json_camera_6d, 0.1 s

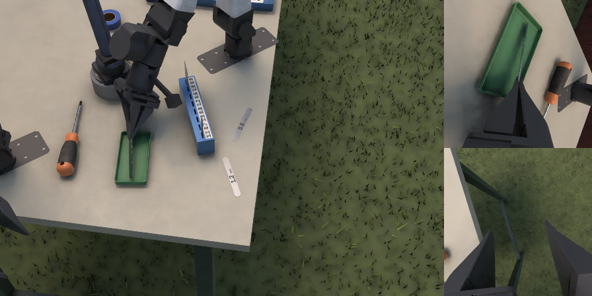R -342 170 945, 49 60 63, -27 79 -55, 75. L -188 -28 1197, -37 89 27, -81 -17 -55, 0. Camera 970, 0 -60 -80
{"right": {"position": [-0.342, 0.170, 0.945], "rotation": [0.828, -0.097, -0.553, -0.273, 0.791, -0.547], "gripper": 0.075}, "left": {"position": [-0.188, -0.028, 1.197], "rotation": [0.445, 0.425, -0.788, -0.814, -0.175, -0.554], "gripper": 0.000}}

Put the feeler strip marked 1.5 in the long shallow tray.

{"right": {"position": [-0.342, 0.170, 0.945], "rotation": [0.828, -0.097, -0.553, -0.273, 0.791, -0.547], "gripper": 0.075}, "left": {"position": [-0.188, -0.028, 1.197], "rotation": [0.445, 0.425, -0.788, -0.814, -0.175, -0.554], "gripper": 0.026}}
